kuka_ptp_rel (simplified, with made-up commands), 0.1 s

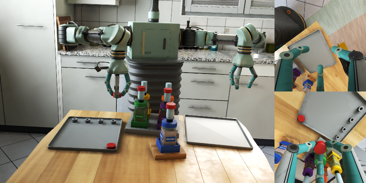R joints 94 46 -91 98 -124 113 26, 494 -257 191, 1 -1 -100, -98 18 -1, 30, tips 0 -23 146, 20 12 145, -20 11 146. L joints 89 59 -80 107 -130 124 79, 441 333 210, 0 0 -100, 27 96 0, 69, tips 0 43 147, 37 -21 146, -37 -21 146. Torso joints 332. Base. Camera 1587 -380 525, -94 18 -28, 18 98 4

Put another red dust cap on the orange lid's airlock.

R: PTP_REL {A1 0.86, A2 -2.00, A3 0.99, A4 1.46, A5 0.54, A6 1.35, A7 2.89}
R: GRIP(15.5)
L: GRIP(70.1)
